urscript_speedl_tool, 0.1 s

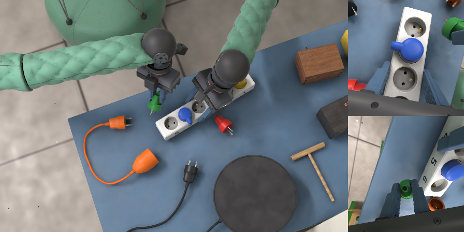R -119 1532 506, -8 94 -32, 85 -10 -52, 20. L -13 1560 475, -45 85 -27, -52 0 86, 54. Camera 2395, -5 96 28, 100 5 0

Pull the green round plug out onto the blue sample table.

speedl(in_tool([0.017, -0.002, 0.064, -0.03, -0.64, -0.41]), a=5) # right
rq_move(254) # right
speedl(in_tool([0.000, 0.000, 0.000, 0.00, 0.00, 0.00]), a=5) # left
rq_move(152) # left
